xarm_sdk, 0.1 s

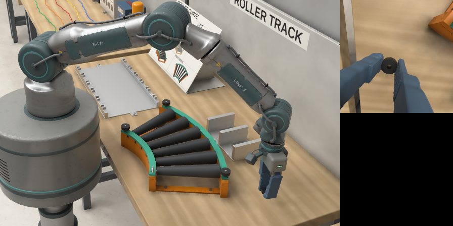R 397 -593 917, 0 0 -100, 45 89 0, 26. Base. Camera -534 -1235 1838, 56 65 -52, 77 -64 3
arm.set_servo_cartesian([396.6, -592.8, 916.6, 180.0, 0.1, 153.0])
arm.set_gripper_position(250)
base.move(0.0, 0.0, 0.0)

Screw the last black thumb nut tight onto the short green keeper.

arm.set_servo_cartesian([382.3, -579.0, 955.6, 179.4, -0.5, 160.5])
arm.set_gripper_position(0)
base.move(0.0, -0.1, 0.0)
